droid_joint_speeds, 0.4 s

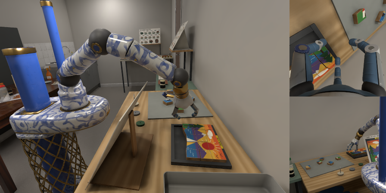R joints 34 57 31 74 7 50 -52, 658 -39 84, 20 48 -85, 81 41 42, 67, tips 0 -41 147, 36 21 147, -36 21 147. Torso joints 590. Base. Camera 525 -754 448, -9 93 -35, 100 7 -6

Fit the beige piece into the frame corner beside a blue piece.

[-0.67, -0.40, -0.31, 0.42, -0.06, -0.40, 0.89, 0.62, 0.000, 0.014, -0.004, -0.017, -0.008, -0.005, 0.014, -0.007, -0.004, 0.000, 0.000, 0.000, 0.000]
